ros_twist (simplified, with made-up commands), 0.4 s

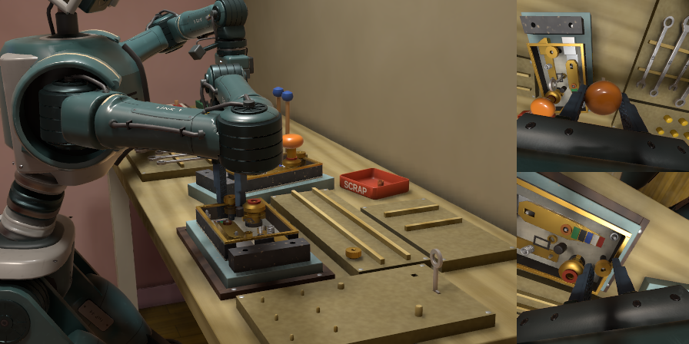R 299 -108 53, 0 -1 -100, -75 66 -1, 31. L 340 232 148, 0 0 -100, -20 98 0, 51. Base. Camera 201 -1373 460, 11 96 -27, 99 -13 -3

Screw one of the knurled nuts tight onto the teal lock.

right_twist: {linear: {x: 0.000, y: 0.000, z: 0.000}, angular: {x: -0.01, y: 0.01, z: 1.28}}
right_gripper: {position: 0.031}
left_twist: {linear: {x: 0.000, y: 0.000, z: 0.000}, angular: {x: 0.00, y: 0.00, z: 0.00}}
left_gripper: {position: 0.041}
cmd_vel: {linear: {x: 0.000, y: 0.000}, angular: {z: 0.000}}
